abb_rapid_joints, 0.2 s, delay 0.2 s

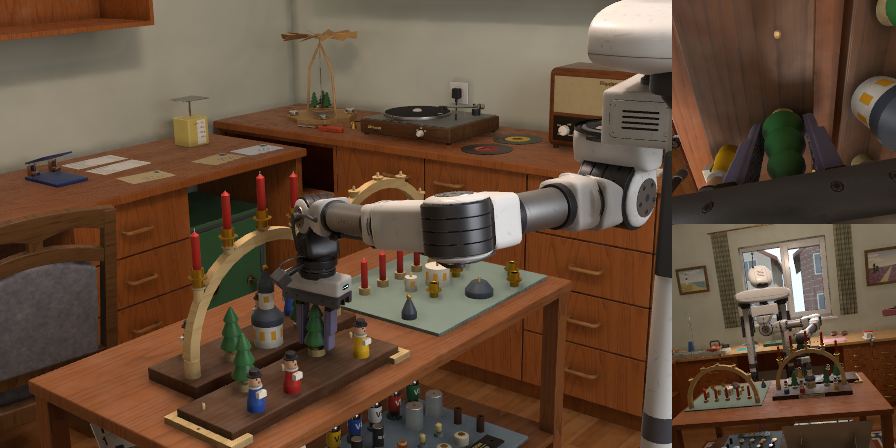R joints -76 94 99 109 91 79 58, 687 185 51, 4 1 -100, 100 0 4, 40. Torso joints 635. Base. Camera -143 1484 706, 50 -82 -28, -86 -51 -3
MoveAbsJ [-76.2,94.0,99.1,108.7,90.9,78.7,57.8], vmax, fine, tool0;
g_MoveTo 40.2;
Set_torso [635.3];
Set_base [0.0,0.0,0.0];

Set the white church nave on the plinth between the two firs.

MoveAbsJ [-76.2,94.0,99.1,108.8,91.0,78.6,57.8], vmax, fine, tool0;
g_MoveTo 55.2;
Set_base [0.1,0.0,0.0];
